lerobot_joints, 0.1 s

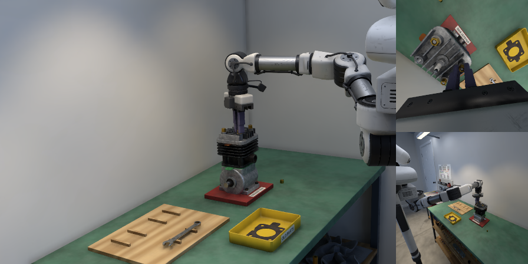R joints 64 111 -94 75 -68 91 129, 777 -253 250, 0 0 -100, -88 48 0, 12. Torso joints 662. Base. Camera -61 1241 680, 54 -80 -25, -84 -55 -6
{"j1.pos": 64.2, "j2.pos": 111.5, "j3.pos": -94.4, "j4.pos": 75.5, "j5.pos": -68.1, "j6.pos": 91.3, "j7.pos": 129.5, "grip.pos": 11, "t1.pos": 662.0, "forward.pos": 0.0, "left.pos": 0.0, "turn_left.pos": 0.0}

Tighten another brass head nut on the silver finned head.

{"j1.pos": 64.2, "j2.pos": 111.6, "j3.pos": -94.6, "j4.pos": 75.5, "j5.pos": -67.9, "j6.pos": 91.1, "j7.pos": 147.5, "grip.pos": 25, "t1.pos": 661.3, "forward.pos": 0.0, "left.pos": 0.0, "turn_left.pos": 0.0}
